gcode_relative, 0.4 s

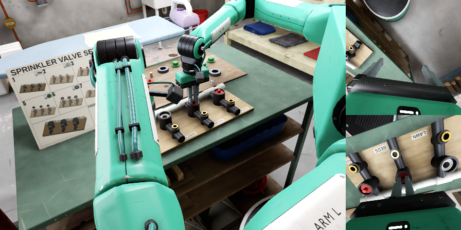R 523 -136 86, 1 0 -100, 71 71 0, 11. L 500 286 240, 0 0 -100, 0 100 0, 110. Base. Camera 255 620 629, 34 -72 -61, -93 -37 -8

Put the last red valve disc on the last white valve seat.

T1 G91 G1 X1.3 Y-0.4 Z2.0 A-0.1 B0.1 C0.0 S25.6
